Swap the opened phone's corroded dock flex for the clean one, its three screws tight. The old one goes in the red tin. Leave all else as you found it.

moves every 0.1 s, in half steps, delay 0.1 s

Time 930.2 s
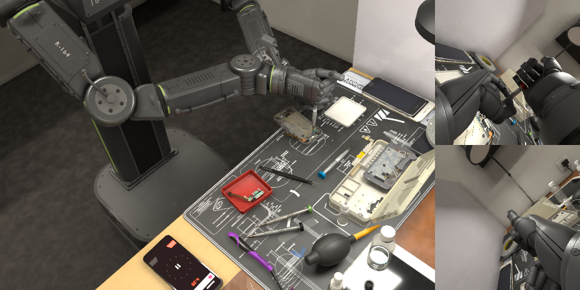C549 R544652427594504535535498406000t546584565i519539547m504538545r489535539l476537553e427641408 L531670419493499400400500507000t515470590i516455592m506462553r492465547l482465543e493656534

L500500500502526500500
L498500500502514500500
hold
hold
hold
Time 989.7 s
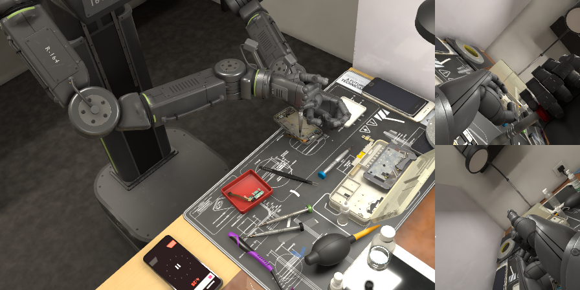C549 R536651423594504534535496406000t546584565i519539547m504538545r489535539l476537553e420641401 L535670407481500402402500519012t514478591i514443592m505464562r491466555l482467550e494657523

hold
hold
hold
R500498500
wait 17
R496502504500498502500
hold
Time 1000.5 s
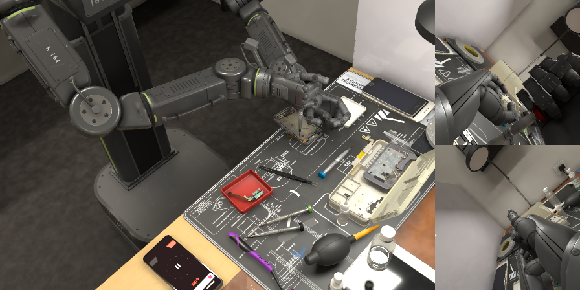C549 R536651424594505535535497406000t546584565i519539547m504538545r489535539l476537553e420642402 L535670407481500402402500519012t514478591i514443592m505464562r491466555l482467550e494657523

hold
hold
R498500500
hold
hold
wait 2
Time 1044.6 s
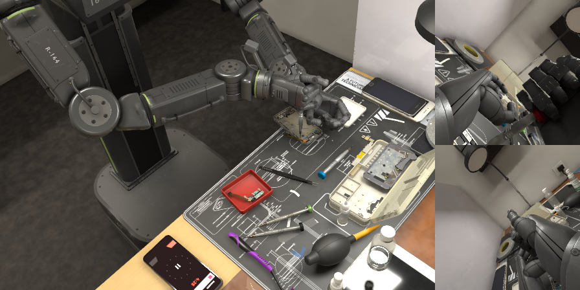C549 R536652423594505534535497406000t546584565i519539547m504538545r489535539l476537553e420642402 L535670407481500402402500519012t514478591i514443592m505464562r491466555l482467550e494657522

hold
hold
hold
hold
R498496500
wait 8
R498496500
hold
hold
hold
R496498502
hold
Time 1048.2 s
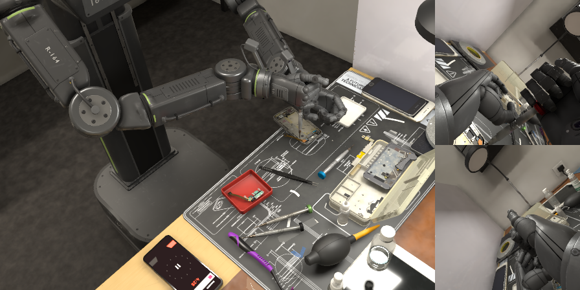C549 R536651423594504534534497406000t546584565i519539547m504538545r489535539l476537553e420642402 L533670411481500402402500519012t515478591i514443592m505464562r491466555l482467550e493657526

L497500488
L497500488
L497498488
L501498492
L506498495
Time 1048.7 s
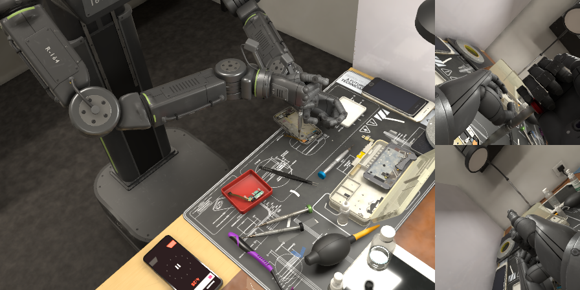C549 R536651423594504534535497406000t546584565i519539547m504538545r489535539l476537553e420642402 L533670408481500402402500519012t514478591i514443592m505464562r491466555l482467550e493657523

L508498497
L506498499
L504498500
L500498500
hold
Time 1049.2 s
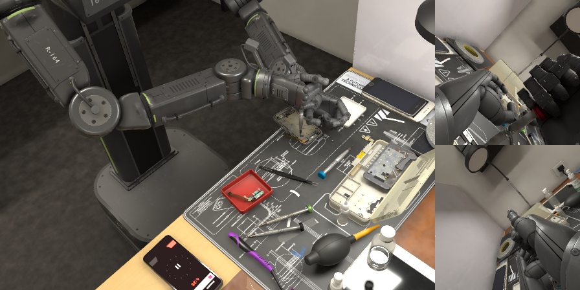C549 R536651423594504534535497406000t546584565i519539547m504538545r489535539l476537553e420642402 L535670407481500402402500519012t514478591i514443592m505464562r491466555l482467550e494657522

hold
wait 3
R508490497 L508500499
R522484496 L522502497
R545482493502500500500 L546504495
R566488492 L566504494
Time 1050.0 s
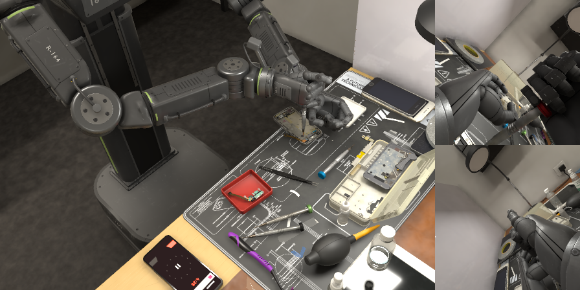C549 R538650423594504534535497406000t546584565i519539547m504538545r489535539l476537553e421641402 L537670407481500402402500519012t514478591i514443592m505464562r491466555l482467550e496656522

R570494494 L572504496
R562504497500500502500e560470529 L566502496
R546508497e549470523 L548500499
R530510497e538474518 L532498498
R518510496e524484515 L518498500
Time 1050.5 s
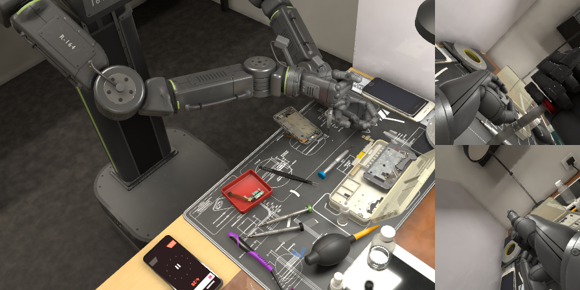C549 R552650422594504535535498406000t546584565i519539547m504538545r489535539l476537553e433636408 L550671406481499402402500519012t514478591i514443592m505464562r491466555l482467550e508648517

R508510499 L510498499
R502508500
hold
hold
hold
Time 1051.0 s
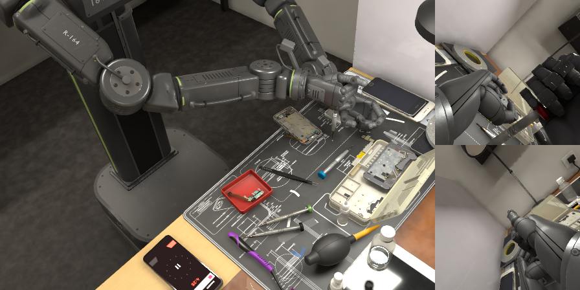C549 R554652422594505535535498406000t546584565i519539547m504538545r489535539l476537553e436634410 L552671406481500402402500519012t514478591i514443592m505464562r491466555l482467550e510646516

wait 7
R500502500
R500504500
R500506500
R498504500
hold
R496500498
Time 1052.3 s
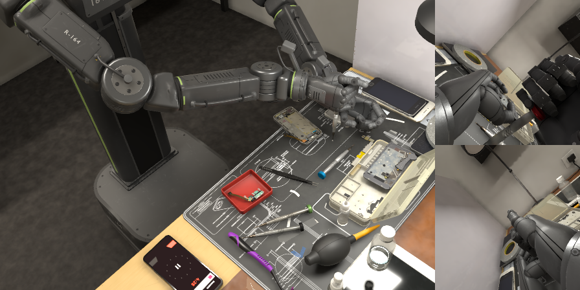C549 R554653422594505535535498406000t546584565i519539547m504538545r489535539l476537553e436635411 L552671406481500402402500519012t514478591i514443592m505464562r491466555l482467550e510646516

R496498496
R496498496
R496498496
hold
R496498498
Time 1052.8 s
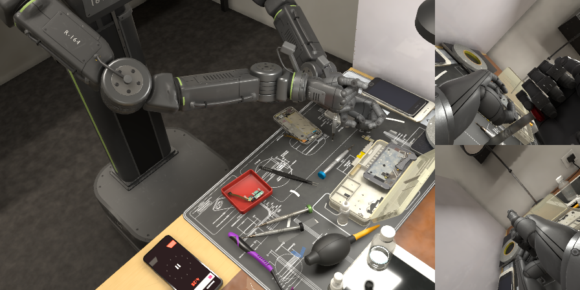C549 R554653421594505535535498406000t546584565i519539547m504538545r489535539l476537553e436635411 L552671406481500402402500519012t514478591i514443592m505464562r491466555l482467550e510646516

R496498498
R496498496
hold
R498496498
hold
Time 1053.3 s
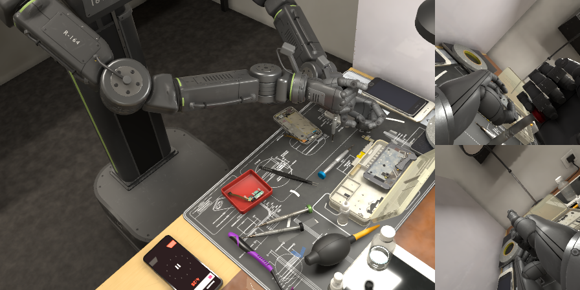C549 R554654421594505535535498406000t546584565i519539547m504538545r489535539l476537553e436635411 L552671406481500402402500519012t514478591i514443592m505464562r491466555l482467550e510646516

hold
hold
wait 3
R498496500
R498492500
R502492496
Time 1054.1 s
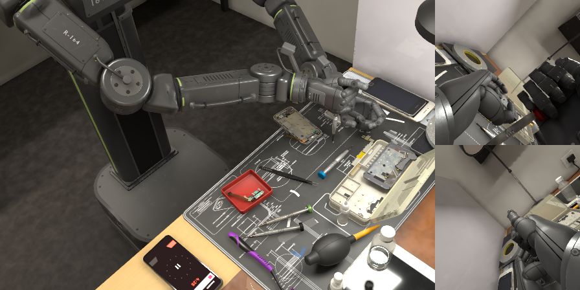C549 R554653421594505535535498406000t546584565i519539547m504538545r489535539l476537553e436635411 L552671406481500402402500519012t514478591i514443592m505464562r491466555l482467550e510646516

R505494491
hold
R502502496
hold
R496504500
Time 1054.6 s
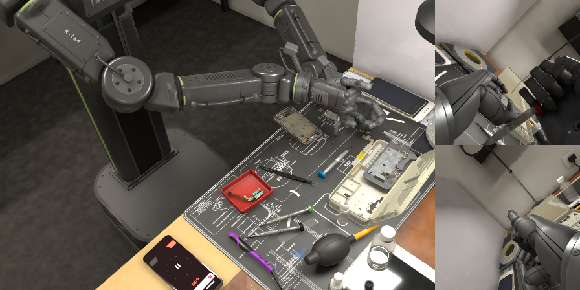C549 R555653419594505535535498406000t546584565i519539547m504538545r489535539l476537553e437634411 L552671406481500402402500519012t514478591i514443592m505464562r491466555l482467550e510646516

hold
hold
R494498501
hold
hold
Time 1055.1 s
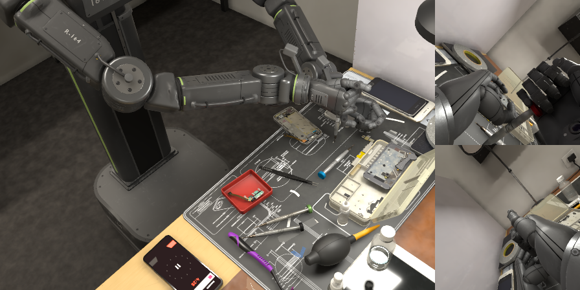C549 R555653420594505535535498406000t546584565i519539547m504538545r489535539l476537553e436634411 L552671406481500402402500519012t514478591i514443592m505464562r491466555l482467550e510646516

hold
R496498500
hold
hold
hold
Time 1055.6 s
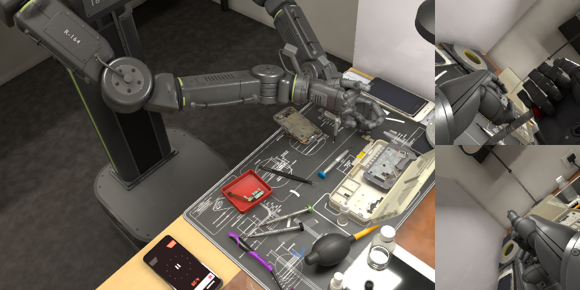C549 R555654420594505535535498406000t546584565i519539547m504538545r489535539l476537553e436634411 L552671406481500402402500519012t514478591i514443592m505464562r491466555l482467550e510646516

hold
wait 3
R496496500
hold
hold
R496496500
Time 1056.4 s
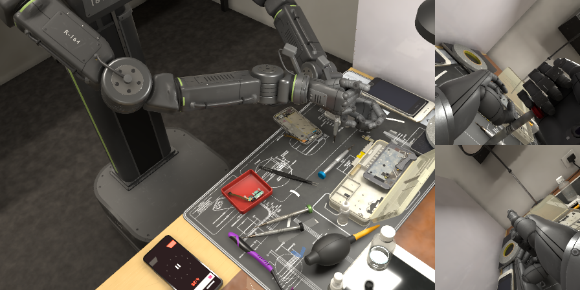C549 R555653420594505535535498406000t546584565i519539547m504538545r489535539l476537553e436634411 L552671406481500402402500519012t514478591i514443592m505464562r491466555l482467550e510646516

hold
hold
hold
R493488493506502495500
R488484483511504493500 L498496498
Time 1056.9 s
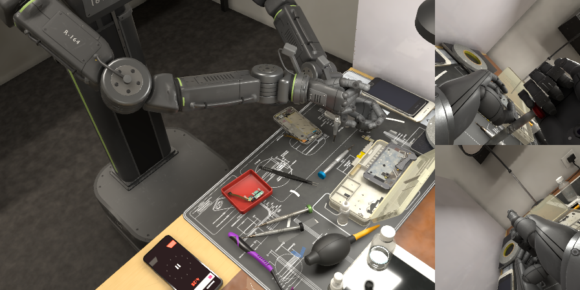C549 R555653419594504534534498406000t546584565i519539547m504538545r489535539l476537553e436634411 L552671406481500402402500519012t514478591i514443592m505464562r491466555l482467550e510646516

R478476470520508486500e490498479
R474476463526510483500e487494475 L498498496
R469480457530512480500e483500476 L498498496
R467488457532512480500e480510484
R465492456534512478500 L498496498
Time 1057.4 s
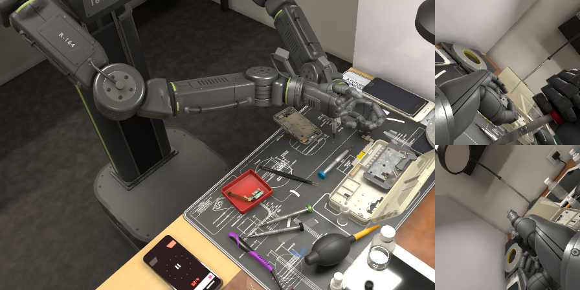C549 R550649412595489528529510405000t546584565i519539547m504538545r489535539l476537553e433634407 L552671405481500402402500519012t514478591i514443592m505464562r491466555l482467550e510646515

R465496456534512478500 L498496498
R463504456534512478500
R463508458532512478500 L498498496
R461516458532512478500
R461524456532514480500
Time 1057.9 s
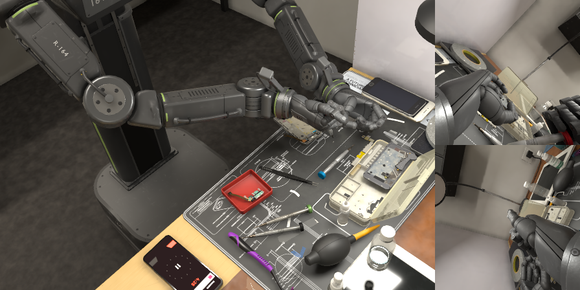C549 R543649403594469514524530408000t546584565i519539547m504538545r489535539l476537553e428639405 L553671405481500402402500519012t514478591i514443592m505464562r491466555l482467550e510646515

R461528456534514480500e483516506 L498498498
R461526458532514480500
R464524464532512478500 L498498498
R464524468532512478500 L498498498
R466528470534512478500 L498496498
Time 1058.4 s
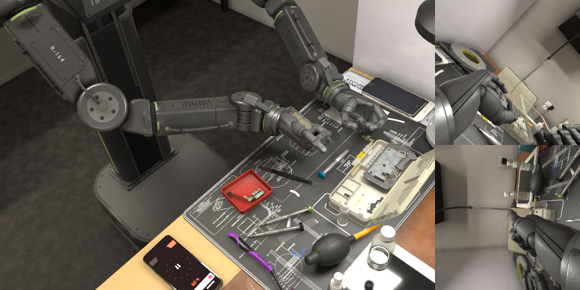C549 R536654393589454497521548415000t546584565i519539547m504538545r489535539l476537553e423643406 L553671404481500402402500519012t514478591i514443592m505464562r491466555l482467550e510646514

R467534472534512480500 L498496498
R467538474534512480500 L498496498
R467538478532512480500 L498498498
R471532479526512483500 L498498498
R476526485521510488500 L498498498
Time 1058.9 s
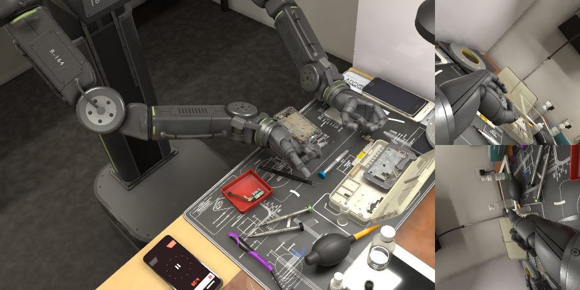C549 R529661387580445477523564427000t546584565i519539547m504538545r489535539l476537553e421647409 L553671404481500402402500519012t514478591i514443592m505464562r491466555l482467550e510646514

R485516492513506492500 L498498498
hold
hold
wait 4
R500498502
R500500504
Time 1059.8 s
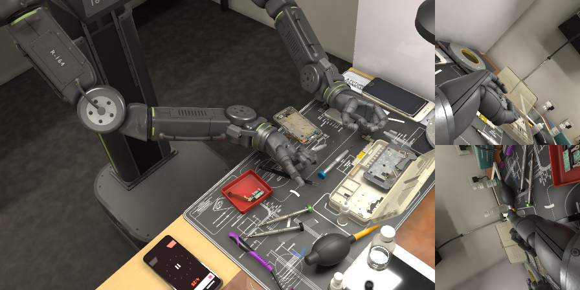C549 R526664385577443470523568431000t546584565i519539547m504538545r489535539l476537553e420648411 L553671403481500402402500519012t514478591i514443592m505464562r491466555l482467550e510646513

R502502504
R500502504
hold
hold
hold
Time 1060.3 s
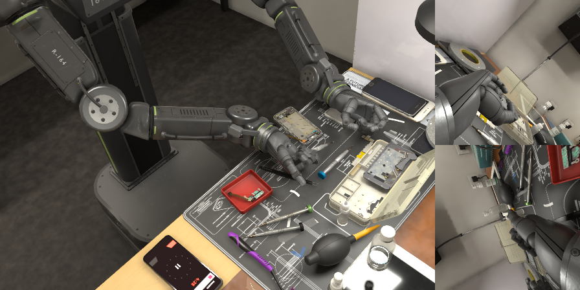C549 R527665386577443470524568431000t546584565i519539547m504538545r489535539l476537553e421648412 L553671403481500402402500519012t514478591i514443592m505464562r491466555l482467550e510646513

hold
hold
hold
R498498500
Re506494495
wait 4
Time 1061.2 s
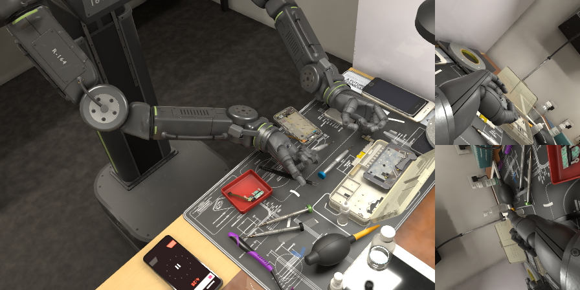C549 R527665385577443470523568431000t546584565i519539547m504538545r489535539l476537553e421647412 L553671403481500402402500519012t514478591i514443592m505464562r491466555l482467550e510646513

hold
R496500500
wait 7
R498498502
hold
R498498502
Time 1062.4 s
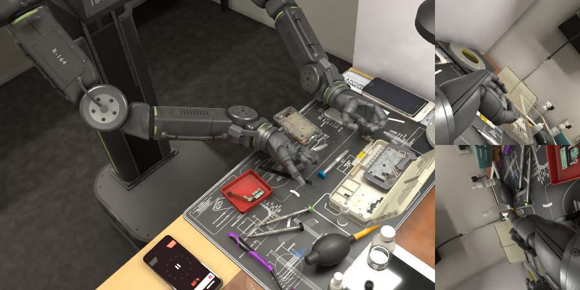C549 R527665386577443470523568431000t546584565i519539547m504538545r489535539l476537553e421647412 L553671403481500402402500519012t514478591i514443592m505464562r491466555l482467550e510646513

hold
hold
hold
hold
hold
hold
R498498502
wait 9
R496496498
R496492498
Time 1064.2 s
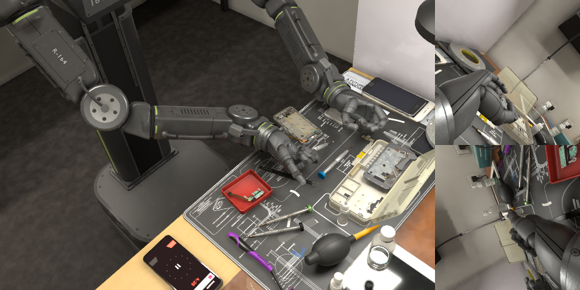C549 R527665386577443470523568431000t546584565i519539547m504538545r489535539l476537553e422647412 L553671403481500402402500519012t514478591i514443592m505464562r491466555l482467550e510646513

R496490498
R496490498
R496490500
R498490500
R498494500
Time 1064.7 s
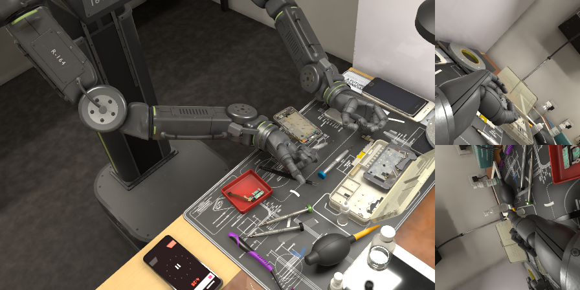C549 R527664386577443470523568431000t546584565i519539547m504538545r489535539l476537553e421647411 L553671403481500402402500519012t514478591i514443592m505464562r491466555l482467550e510646513

hold
hold
hold
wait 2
R497486506494498503500
R499474510489496507500
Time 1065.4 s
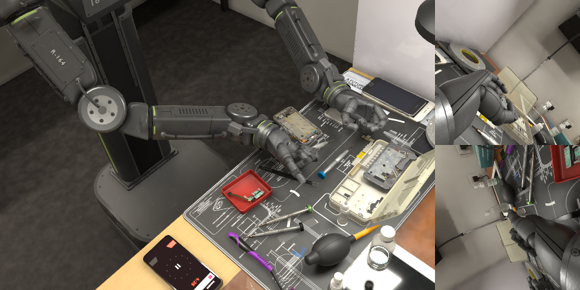C549 R527663386577443470523568431000t546584565i519539547m504538545r489535539l476537553e421647411 L553671403481500402402500519012t514478591i514443592m505464562r491466555l482467550e510646513

R504460518479492512500 L494498501
R508452521474490515500 L490496503
R513452529470488518500 L485496506
R514456531468488520500e499484474 L483496506
R510458535466488520500 L481496506
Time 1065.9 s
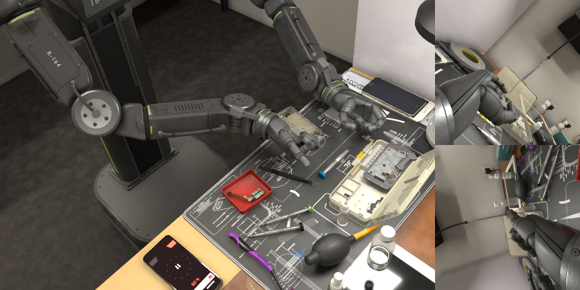C549 R529655391584448484521559422000t546584565i519539547m504538545r489535539l476537553e419647408 L552671404481500402402500519012t514478591i514443592m505464562r491466555l482467550e510646514

R508464537466488520500 L481496506
R505468542466488520500 L481496506
R505472544468488520500 L479496506
R505476548468486520500 L479496506
R505476548468486518500 L479496506
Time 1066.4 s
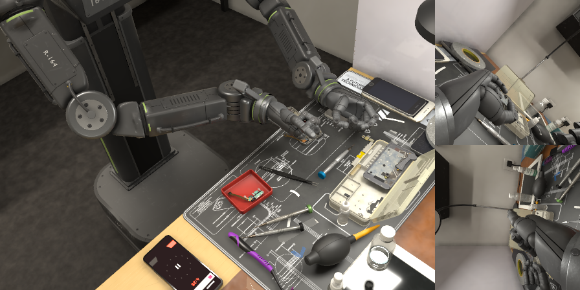C549 R532649400592460503521541411000t546584565i519539547m504538545r489535539l476537553e418644403 L548671405481500402402500519012t514478591i514443592m505464562r491466555l482467550e507649517

R506480550466486518500e506482481 L481496508
R508486551466486520500 L481496508
R505490548466488520500 L481496508
R507492547468488520500 L479496506
R511498547468488520500 L481496506
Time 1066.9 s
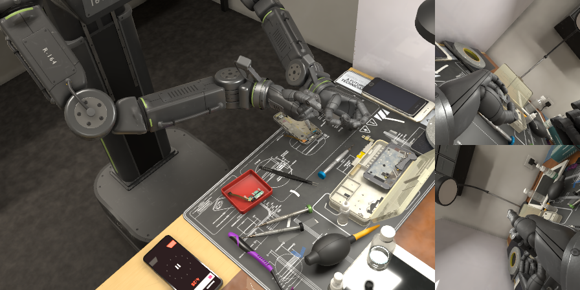C549 R534646411595477520525522406000t546584565i519539547m504538545r489535539l476537553e419641400 L544670407481500402402500519012t514478591i514443592m505464562r491466555l482467550e504651520

R519500546468488520500 L479496506
R524506550468486520500 L481496506
R525510543468488520500 L481496506
R521510540472488517500 L481496506
R515510526478492515500e522480499 L481496506
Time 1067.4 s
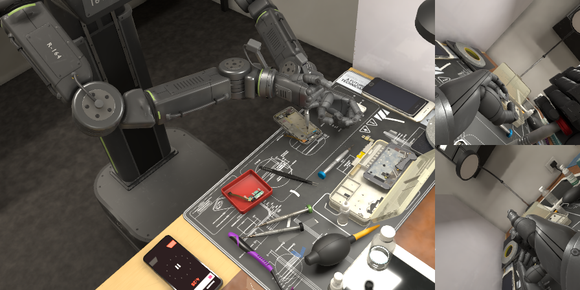C549 R538648421595497531532503405000t546584565i519539547m504538545r489535539l476537553e423638400 L541670408481500402402500519012t514478591i514443592m505464562r491466555l482467550e500653522

R506506515 L484496504
R501502506494498505500
hold
hold
hold
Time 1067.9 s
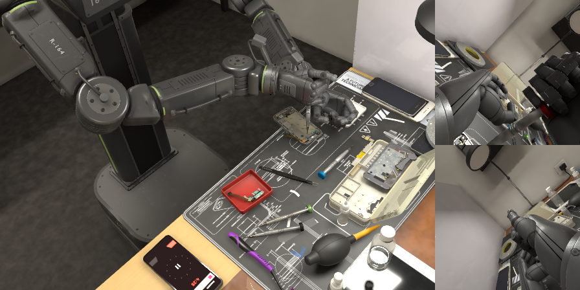C549 R540649424594504534534498406000t546584565i519539547m504538545r489535539l476537553e426636400 L539670408481500402402500519012t514478591i514443592m505464562r491466555l482467550e498655523

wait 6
R498502502
R498504504
R496504504
R496502502
hold
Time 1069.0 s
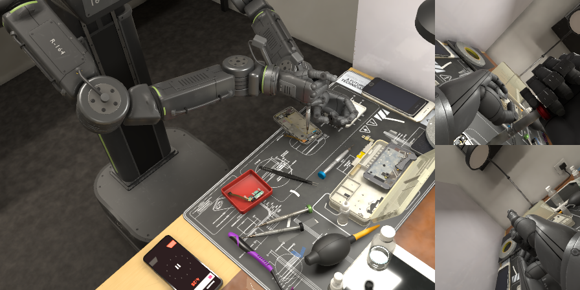C549 R540650424594504534534498406000t546584565i519539547m504538545r489535539l476537553e426636400 L539670408481500402402500519012t514478591i514443592m505464562r491466555l482467550e498655523

R498500500
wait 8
R496500498
hold
hold
hold
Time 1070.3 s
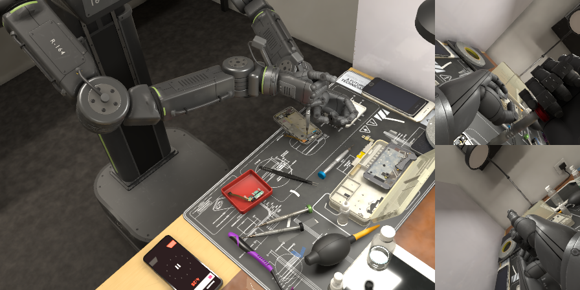C549 R540651424594504534534498406000t546584565i519539547m504538545r489535539l476537553e426636400 L539670408481500402402500519012t514478591i514443592m505464562r491466555l482467550e498655523

hold
hold
hold
hold
hold
R498500500
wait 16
R496500500
hold
hold
hold
R498498500
hold
hold
hold
hold
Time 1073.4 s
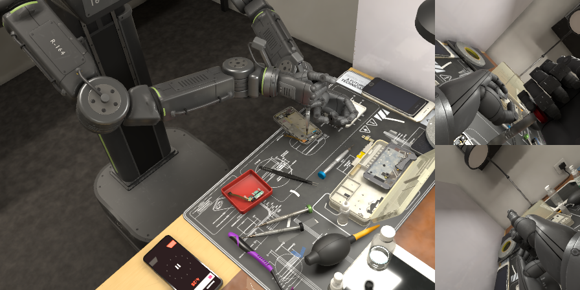C549 R540651424594504534534498406000t546584565i519539547m504538545r489535539l476537553e426636401 L539670408481500402402500519012t514478591i514443592m505464562r491466555l482467550e498655523

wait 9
L497498512
L497498523
L495498531
L495498531
L492496521
L491498511
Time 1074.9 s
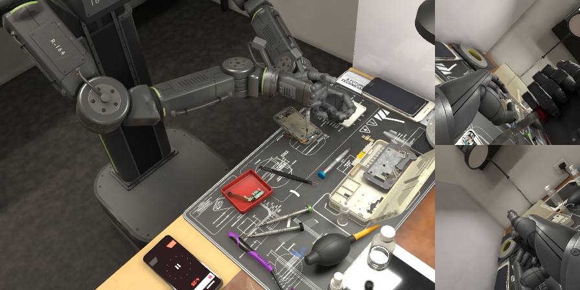C549 R540651424594504534534498406000t546584565i519539547m504538545r489535539l476537553e426636401 L538670413481500402402500519012t514478591i514443592m505464562r491466555l482467550e498654527

L490498499
L493498493
L495498489
L495498489
L497498488
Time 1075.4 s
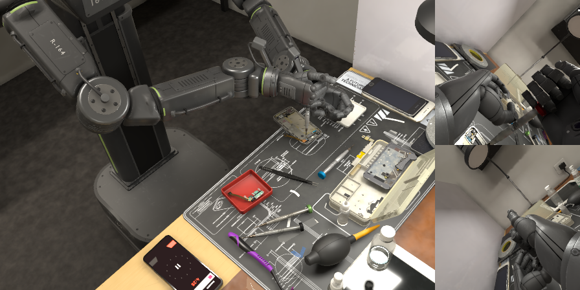C549 R540651424594504534534498406000t546584565i519539547m504538545r489535539l476537553e426636401 L537670413481500402402500519012t515478591i514443592m505464562r491466555l482467550e497655528

L497498488
L496498486
L494498487
L494498487
L497498488
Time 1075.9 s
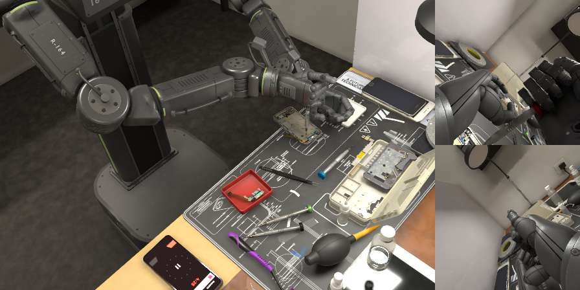C549 R540651424594504534534498406000t546584565i519539547m504538545r489535539l476537553e426636401 L537670410481500402402500519012t515478591i514443592m505464562r491466555l482467550e496655524

L501498492
L506498495
L508498497
L506498499
hold
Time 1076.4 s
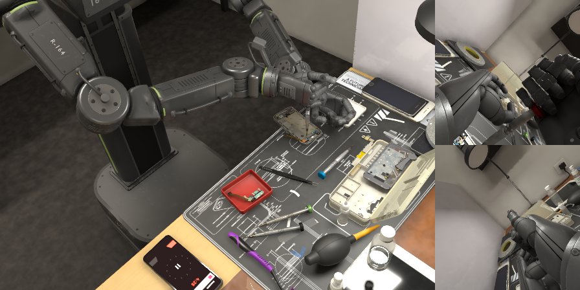C549 R540651424594504534534498406000t546584565i519539547m504538545r489535539l476537553e426636401 L538670409481500402402500519012t515478591i514443592m505464562r491466555l482467550e497655523

hold
L498498500
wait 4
R498500500
R498502500
hold
hold
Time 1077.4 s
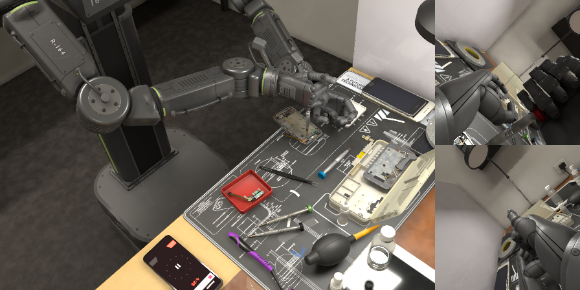C549 R540651424594504534534498406000t546584565i519539547m504538545r489535539l476537553e426636401 L538670408481500402402500519012t515478591i514443592m505464562r491466555l482467550e498655523

hold
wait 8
R498496500
R498494500
hold
hold
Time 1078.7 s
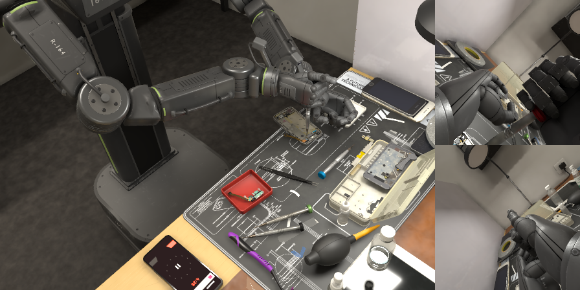C549 R540651424594505534534498406000t546584565i519539547m504538545r489535539l476537553e426636401 L538670408481500402402500519012t515478591i514443592m505464562r491466555l482467550e498655523

hold
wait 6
L497498510
L498498520
R496498500 L497498530e511490529
L497498530
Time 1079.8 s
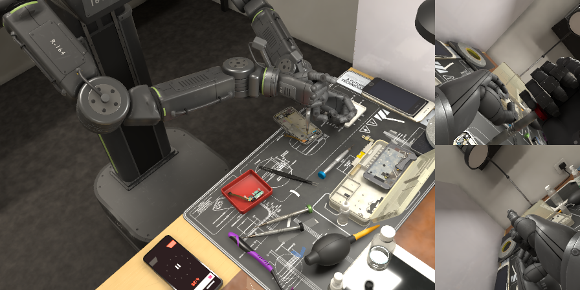C549 R540651424594504534534498406000t546584565i519539547m504538545r489535539l476537553e426636401 L538670411481500402402500519012t515478591i514443592m505464562r491466555l482467550e498654526

L493496523
L491498511
L492498501
L493498493
L495498489
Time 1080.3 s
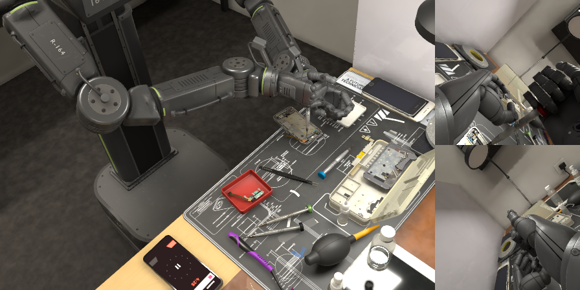C549 R540651424594504534534498406000t546584565i519539547m504538545r489535539l476537553e426636401 L538670414481500402402500519012t515478591i514443592m505464562r491466555l482467550e498654529

L495498489
L494498487
L494498487
L496498486
L497498488
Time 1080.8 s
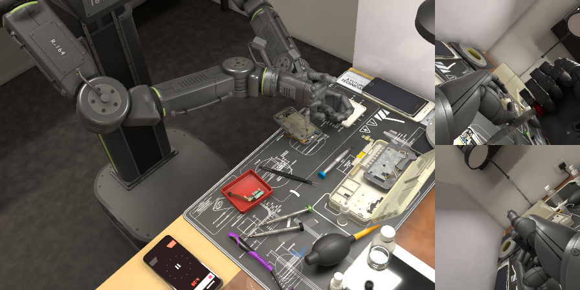C549 R540651424594504534534498406000t546584565i519539547m504538545r489535539l476537553e426636401 L537670411481500402402500519012t515478591i514443592m505464562r491466555l482467550e498654526

L497498488
L497498488
L501498490
L505498493
L508498497
